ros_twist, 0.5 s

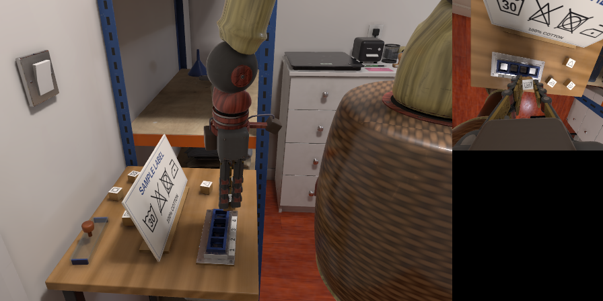R 371 59 101, 9 -13 -99, 59 -79 16, 25. Camera 116 547 483, 42 -79 -45, -88 -47 -1

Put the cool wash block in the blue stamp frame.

twist: {linear: {x: -0.015, y: 0.119, z: -0.054}, angular: {x: -0.01, y: 0.01, z: -0.35}}
gripper: {position: 0.018}
